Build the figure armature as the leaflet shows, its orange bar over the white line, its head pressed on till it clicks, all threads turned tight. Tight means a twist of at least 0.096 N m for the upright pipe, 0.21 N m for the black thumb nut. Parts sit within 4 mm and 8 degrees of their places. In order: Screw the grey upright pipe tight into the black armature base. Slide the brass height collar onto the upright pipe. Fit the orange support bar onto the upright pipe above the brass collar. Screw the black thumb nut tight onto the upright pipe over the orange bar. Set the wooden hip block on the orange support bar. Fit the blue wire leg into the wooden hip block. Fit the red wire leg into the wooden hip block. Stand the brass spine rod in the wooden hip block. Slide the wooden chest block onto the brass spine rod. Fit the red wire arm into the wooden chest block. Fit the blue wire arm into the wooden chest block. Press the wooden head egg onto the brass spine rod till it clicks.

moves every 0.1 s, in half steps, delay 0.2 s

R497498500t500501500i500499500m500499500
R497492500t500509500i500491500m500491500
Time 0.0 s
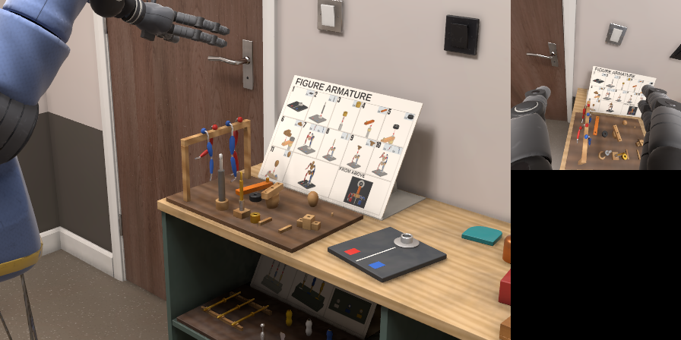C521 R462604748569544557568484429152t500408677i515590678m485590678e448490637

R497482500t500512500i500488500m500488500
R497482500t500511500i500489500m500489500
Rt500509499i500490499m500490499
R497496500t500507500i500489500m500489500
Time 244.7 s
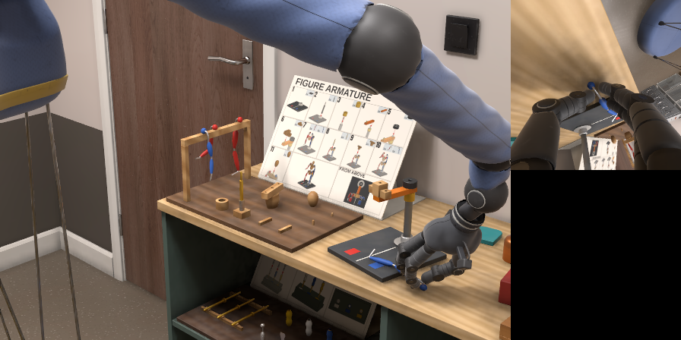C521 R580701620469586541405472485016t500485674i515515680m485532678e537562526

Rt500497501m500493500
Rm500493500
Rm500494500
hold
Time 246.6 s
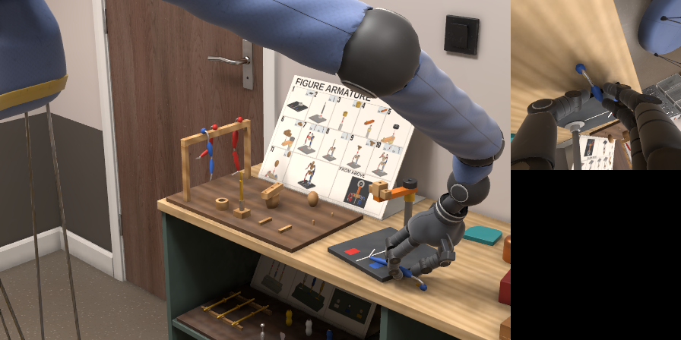C521 R574702630469585542405474483021t500478676i515521678m485522678e537564528

hold
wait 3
Rt500508501i500490500
hold
Rt500507500
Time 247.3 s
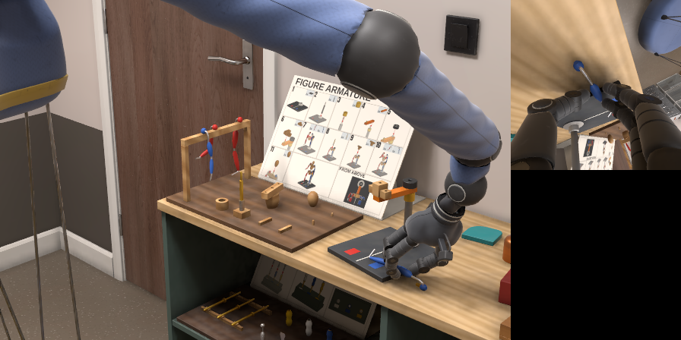C521 R574702631469585542405474483021t500478676i515521678m485522678e537565528

Ri500495499
Rt500504499i500492498
Rt500505498i500489497
Rt500506497i500487495
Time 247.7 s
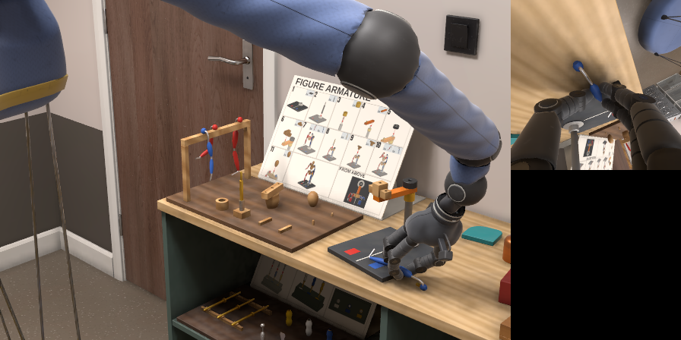C521 R574702631469585542405474483011t500484677i515514679m485522678e537565528

Rt500507497i500485494
Rt500508496i500484493
Rt500510496i500484493
hold
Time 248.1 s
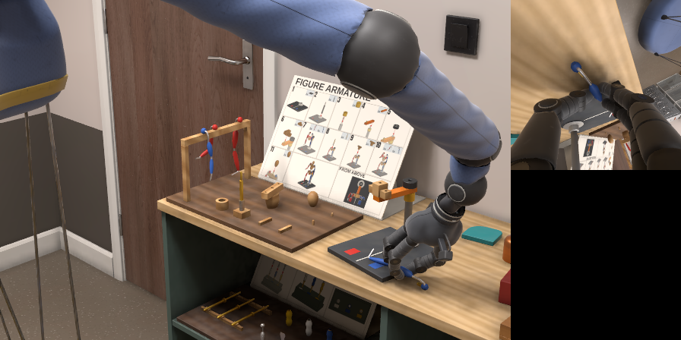C521 R574702631469585542405474483010t500485677i515512679m485522678e537565528

hold
R497492500
R497488500
R497482500
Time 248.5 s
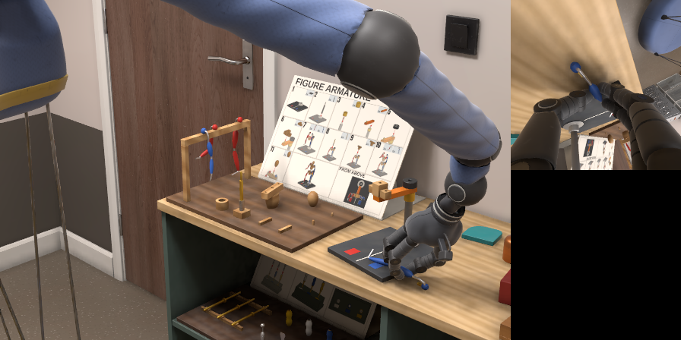C521 R574702631469585542405474483009t500485677i515512679m485522678e537565528

R497480500
R499476499
R499476499
R497478500
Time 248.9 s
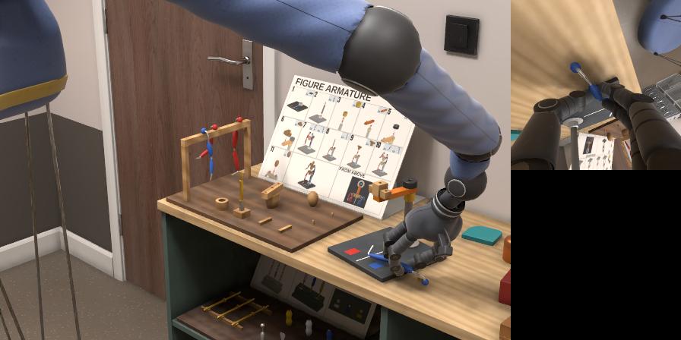C521 R574699631469585542405474483009t500485677i515512679m485522678e537563527

R496484501
R497490500
hold
hold
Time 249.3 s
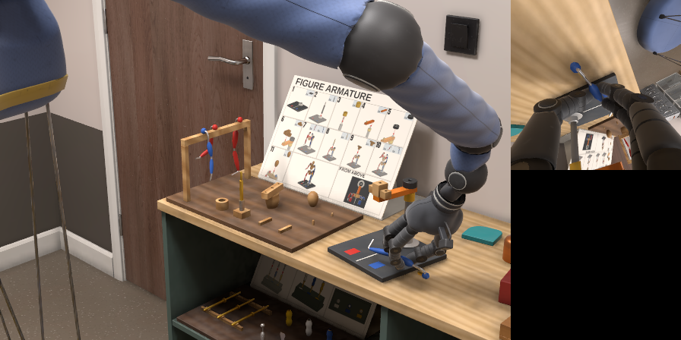C521 R574696631469585542405474483009t500485677i515512679m485522678e537561526

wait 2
R497490500495526514500
R497482500489552529500
R497480500487564534500
R497480500487562534500
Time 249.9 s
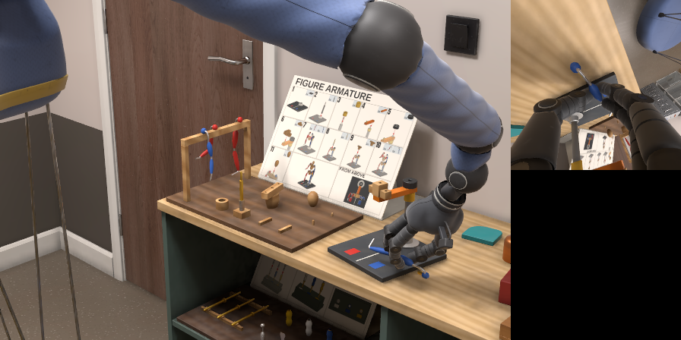C521 R574695631469585543405470490009t500485677i515512679m485522678e537561525

R497480500488562536500
R499480501488562536500
R499482501489562537500e494504486
R497480503488560538500
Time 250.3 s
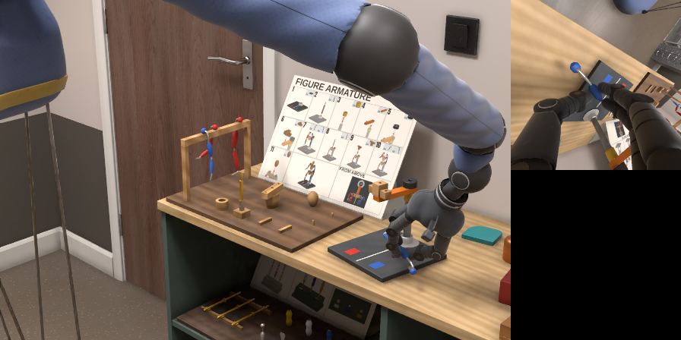C521 R574691631468581550425447540009t500485677i515512679m485522678e534562520

R497480503489560540500
R497480503489560540500
R497482500488560541500
R497480500490558543500
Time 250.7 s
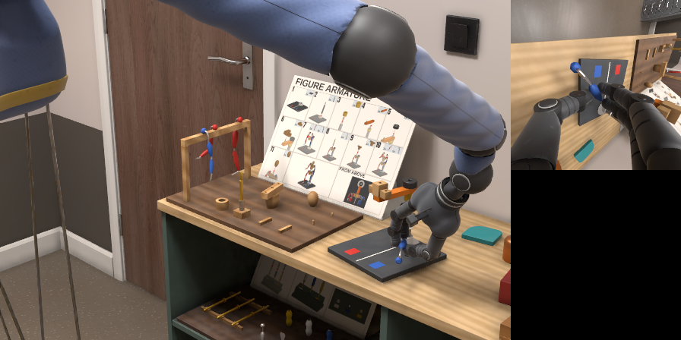C521 R574688632470577556467436569009t500485677i515512679m485522678e532562515

R497480503490558543500
R497480503491558544500
R497480503490556545500
R497480500491556547500
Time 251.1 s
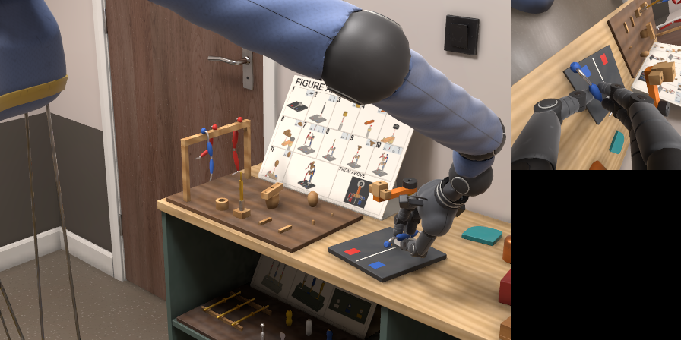C521 R574685633471573561512439578009t500485677i515512679m485522678e530562512

R499480501491556547500
R497482500492554548500
R497480503492554548500
R494480503494554550500
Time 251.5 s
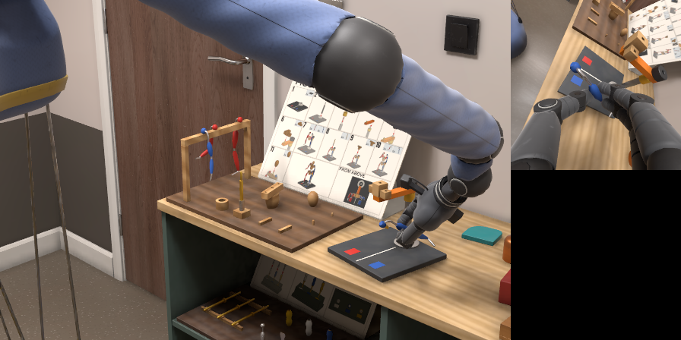C521 R574681633474569567560457568009t500485677i515512679m485522678e527564507

R494480503494552550500
R496480501494552552500
R499480501494550552500
R497482503495550551500
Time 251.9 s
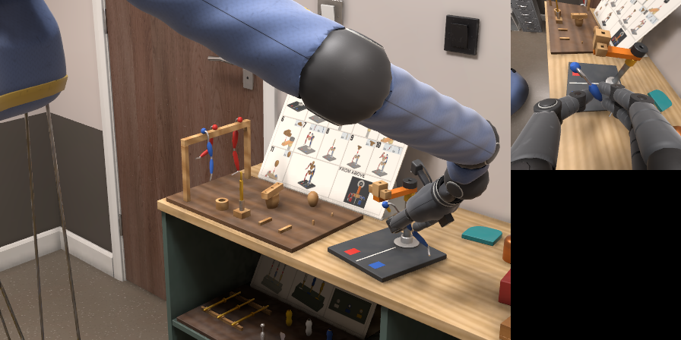C521 R574678634477564573591488539009t500485677i515512679m485522678e523567503

R494484506498546548500
R490486507498540545500
R488490513498530534500
R485494522498520523500
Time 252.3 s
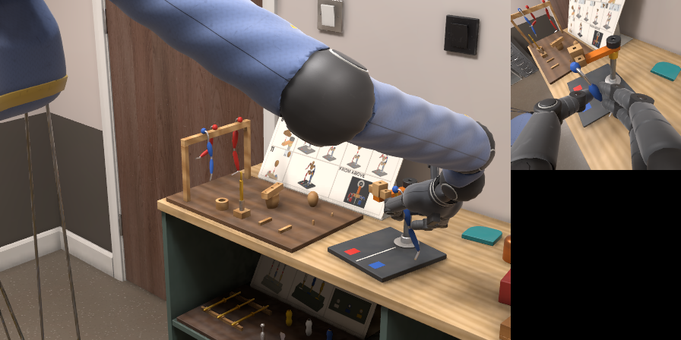C521 R574674635481559578597525505009t500485677i515512679m485522678e517573498

R479500527500510511500
R479502527501504504500e497520511
R481502523
R485500516
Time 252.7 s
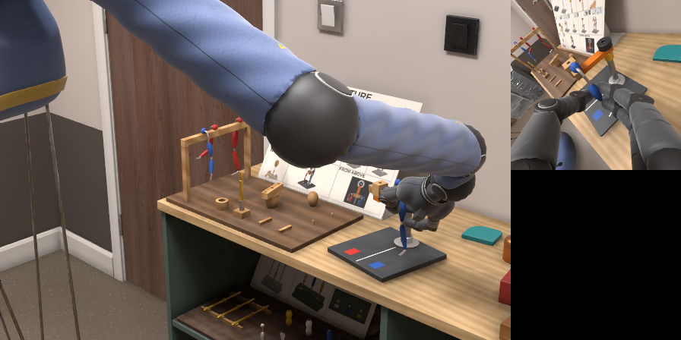C521 R571674640483557581590543489009t500485677i515512679m485522678e513580498

R489500509
R492500506
hold
hold
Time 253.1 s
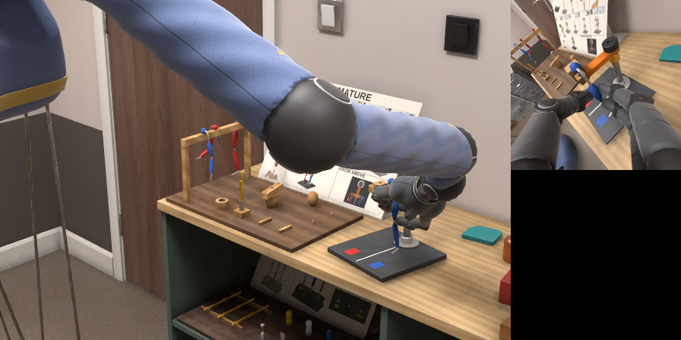C521 R569675643483556581589543489009t500485677i515512679m485522678e512581499

hold
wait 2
R494496503
R490496507
R490496507499500499500
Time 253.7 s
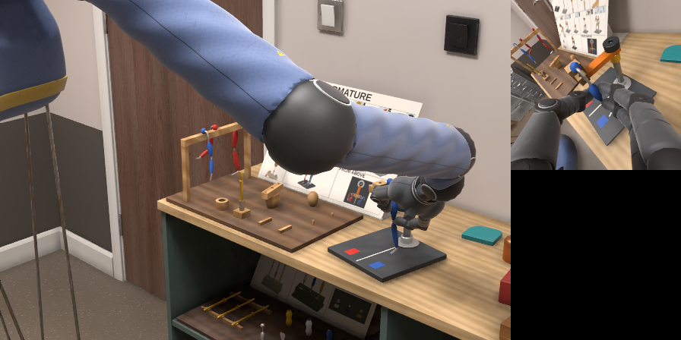C521 R569675643483556581590543489009t500485677i515512679m485522678e512581499

R492496506
hold
hold
hold
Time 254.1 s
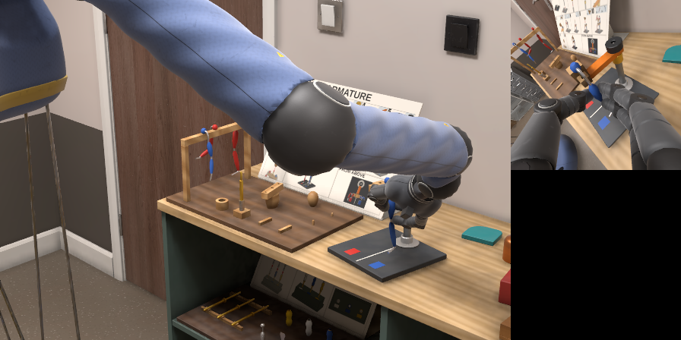C521 R567675645483557581590543489009t500485677i515512679m485522678e512582500

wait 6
R499498496
R500498494501498501500
R499500496
R496500501
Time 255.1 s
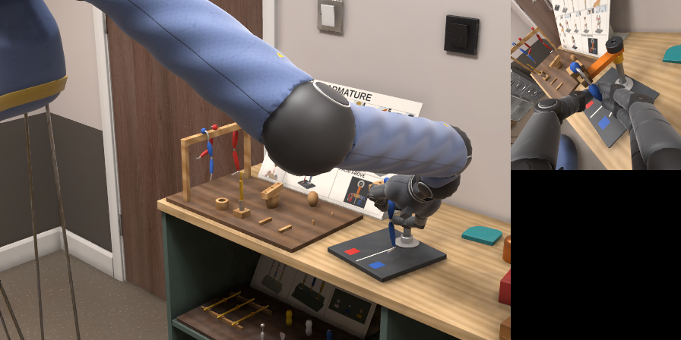C521 R568675644483557580590543489009t500485677i515512679m485522678e512582500

R494500503
R494498503
R496500501
hold
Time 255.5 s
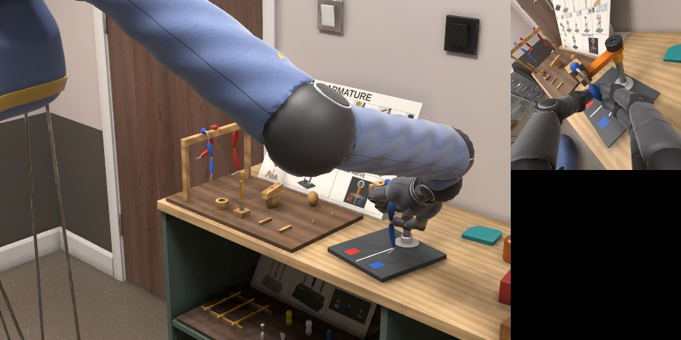C521 R568676644482556581590543490009t500485677i515512679m485522678e512582500

R497500500
hold
R497502497
R496502496
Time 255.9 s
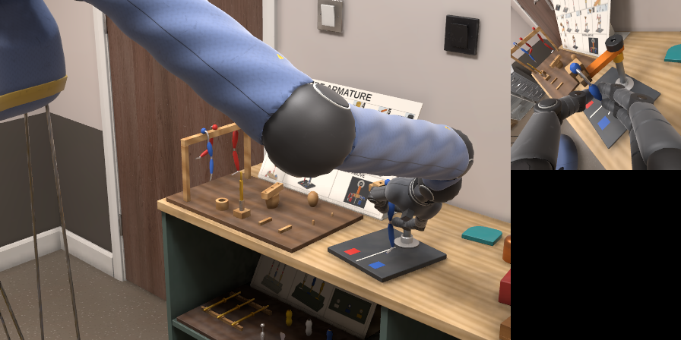C521 R568676645482556581590543490009t500485677i515512679m485522678e512583501

hold
R496502499t500502500i500498499
R497502500t500503500i500498498
Rt500505499i500497497
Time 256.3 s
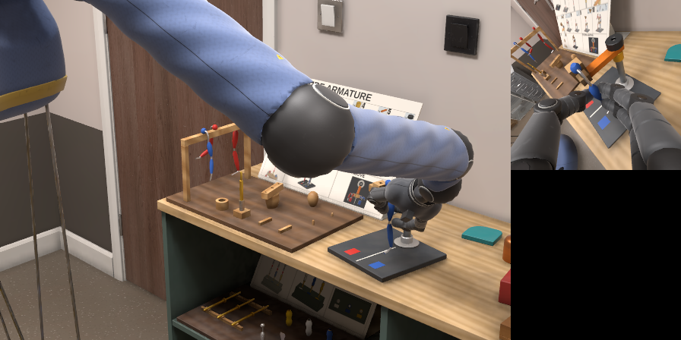C521 R567676644482556581590543490009t500485677i515511679m485522678e512583500

Rt500507498i500494497
Rt500508497i500491496
Ri500489497
hold
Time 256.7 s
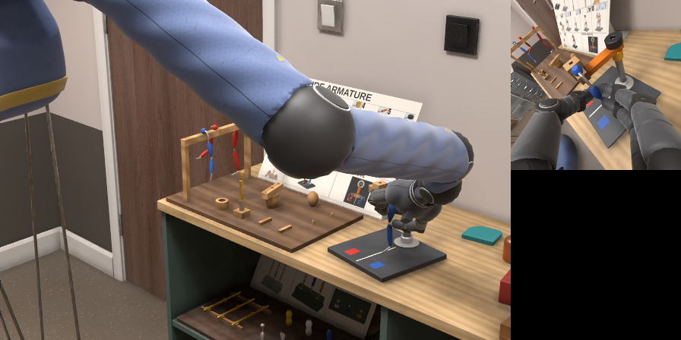C521 R568677644482556581589543490010t500485677i515514678m485522678e512583501

hold
R497494500
R497492500
R497490500
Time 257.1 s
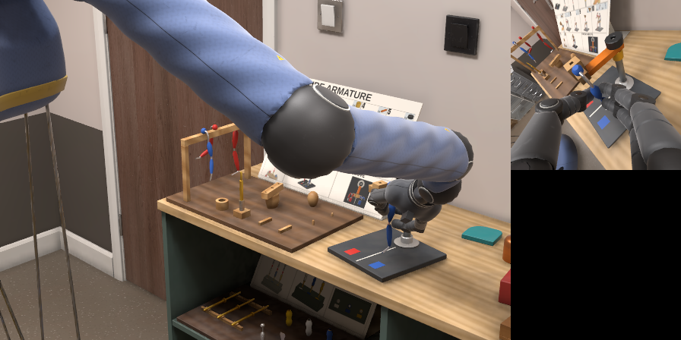C521 R567677644482556581590543490009t500486677i515513679m485522678e512583501

hold
Rt500500499i500496499
Ri500494498
R499494499i500491497
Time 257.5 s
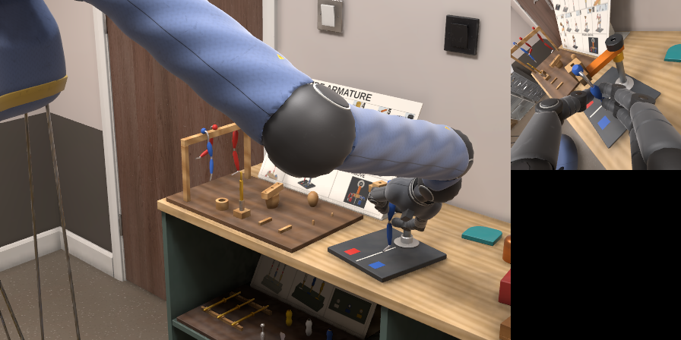C521 R567676644482556581590543490009t500486677i515513679m485522678e512583500

Rt500503498i500489496
Rt500505498i500488495
Rt500508497i500488494
hold
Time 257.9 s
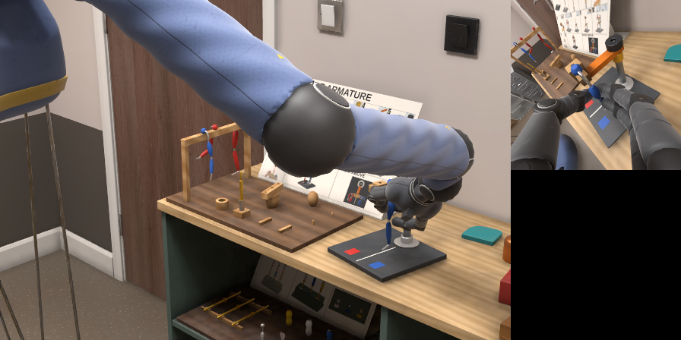C521 R568676644482556581590543490011t500483677i515511679m485522678e512583500

hold
R497494500491500495500
R496492501481500490500t500505500i500500501
R496490501479500488500t500507499
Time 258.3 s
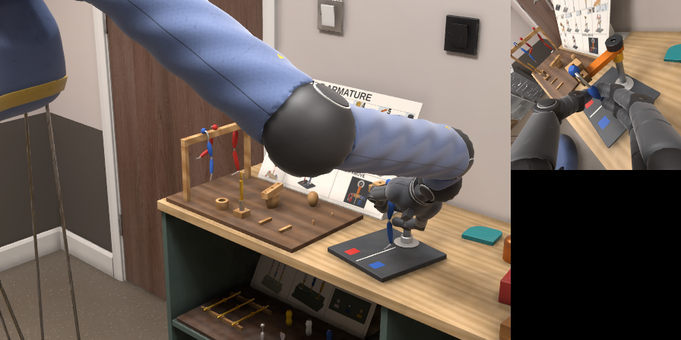C521 R568676644482556581590543490010t500483677i515511678m485522678e512583500

R497492500479500488500t500509499
R497494500483500492500t500510497i500496499
R499492501489500495500i500491497
R497496500493500496500t500506496i500486494
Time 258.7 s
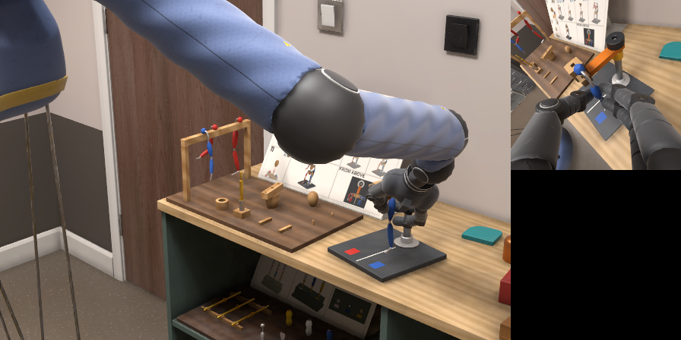C521 R567676644487568572592535484009t500486677i515515680m485522678e516578501

hold
hold
Rt500498500i500494498
Rt500497501i500491497
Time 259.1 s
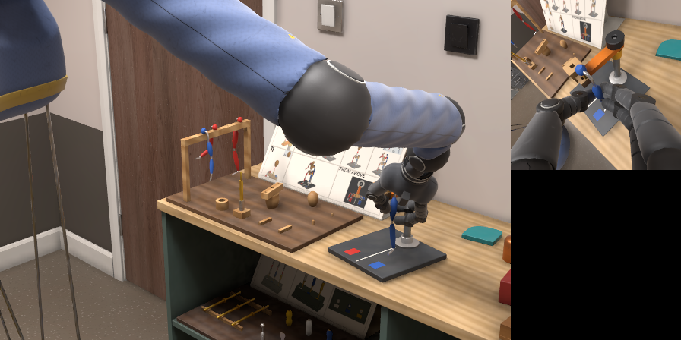C521 R568675644489572568593531482008t500488676i515515680m485522678e517576501

Rt500496501i500488495
Rt500499501i500486494
Rt500503499i500487493
Rt500509497i500489495
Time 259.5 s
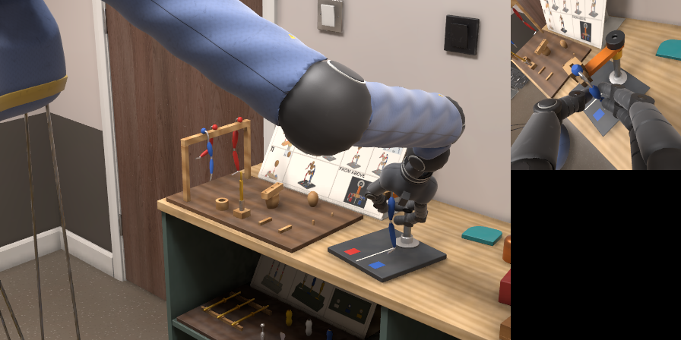C521 R568675644489572568593531482011t500482678i515511678m485522678e517576501

hold
hold
R500498500499492507500t500507498i500504502
R501498501496484513500
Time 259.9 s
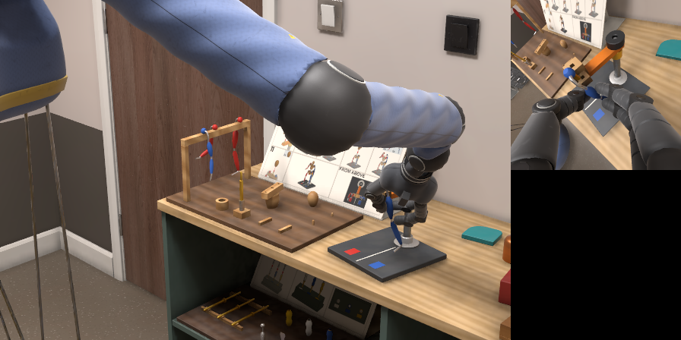C521 R568675644489572568593531482007t500484677i515505676m485522678e517576501

R506496503495482514500t500499500i500509504
R504498501493482513500t500498501i500503501
R501496501495486511500
R500494500495490509500
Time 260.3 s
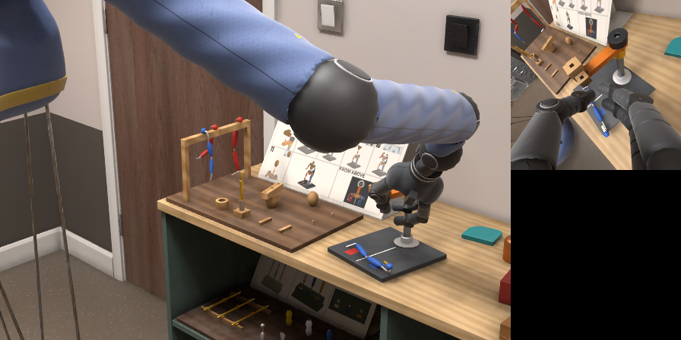C521 R568675645478572565592537490005t500488676i515510678m485522678e521577508

hold
hold
R497498500
hold
